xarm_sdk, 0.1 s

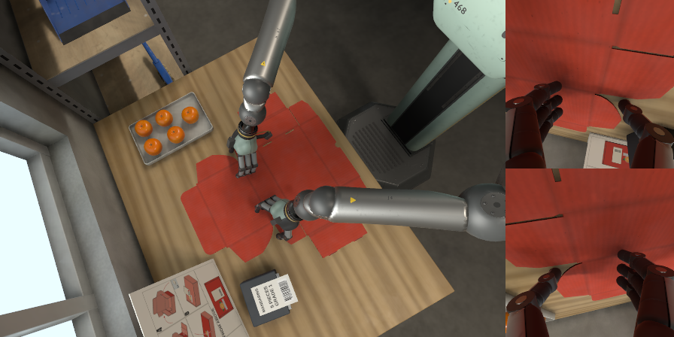R 744 -117 806, 43 13 -89, 1 99 15, 85, tips 0 -54 145, 23 50 146, 0 50 146, -23 50 146. L 744 116 806, 42 -14 -89, 1 99 -16, 86, tips 0 54 144, 23 -50 147, 0 -50 147, -23 -50 147. Base. Camera 753 209 1716, -4 -29 -96, -87 48 -11
right.set_servo_cartesian([743.9, -117.5, 805.5, 170.4, 25.0, 175.6])
right.set_gripper_position(576)
right.move_thumb(0.0, -53.6, 144.7)
right.move_index(23.0, 49.6, 146.5)
right.move_middle(0.0, 49.6, 146.5)
right.move_ring(-23.0, 49.6, 146.5)
left.set_servo_cartesian([744.5, 115.5, 805.7, -170.1, 24.9, -176.2])
left.set_gripper_position(580)
left.move_thumb(0.0, 53.7, 144.4)
left.move_index(23.0, -50.0, 146.9)
left.move_middle(0.0, -50.0, 146.9)
left.move_ring(-23.0, -50.0, 146.9)
base.move(0.0, 0.0, 0.0)

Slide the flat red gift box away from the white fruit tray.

right.set_servo_cartesian([721.5, -109.0, 804.8, 169.5, 24.8, 175.2])
right.set_gripper_position(561)
right.move_thumb(0.0, -51.3, 145.3)
right.move_index(23.0, 50.3, 146.3)
right.move_middle(0.0, 50.3, 146.3)
right.move_ring(-23.0, 50.3, 146.3)
left.set_servo_cartesian([722.4, 104.6, 804.5, -169.0, 24.5, -175.7])
left.set_gripper_position(569)
left.move_thumb(0.0, 52.2, 145.2)
left.move_index(23.0, -50.5, 146.9)
left.move_middle(0.0, -50.5, 146.9)
left.move_ring(-23.0, -50.5, 146.9)
base.move(0.0, 0.1, 0.0)
